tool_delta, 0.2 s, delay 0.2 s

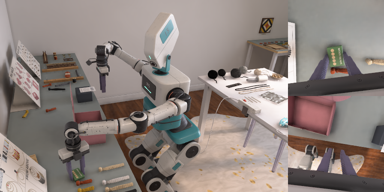R -237 705 1444, 0 100 -1, -39 1 92, 30. L -286 893 885, 1 100 0, 78 -1 62, 49. Base. Camera 907, 2 46 89, 100 -4 0

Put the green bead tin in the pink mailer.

R500500500 L500500481500500500490 B500500500
